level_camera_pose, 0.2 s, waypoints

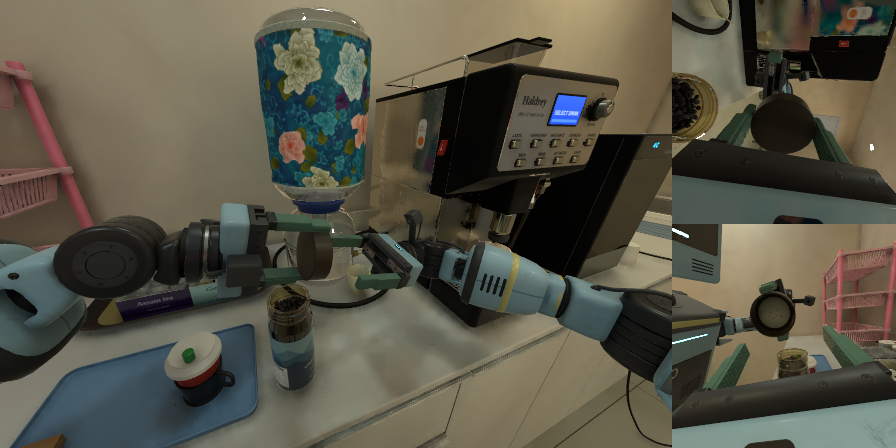R 19 197 327, -87 -24 -44, -41 -14 90, 104. L -34 158 286, 88 22 42, 28 -95 -10, 76. Base. Head -17 22. Camera 433, 0 38 93, 100 0 0
R505549332413476456459486590104 L492540322588522542528405490076 B500500500 E500500

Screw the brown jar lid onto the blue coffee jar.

R501559333410492458458493591108 L486541322580543542546411504066
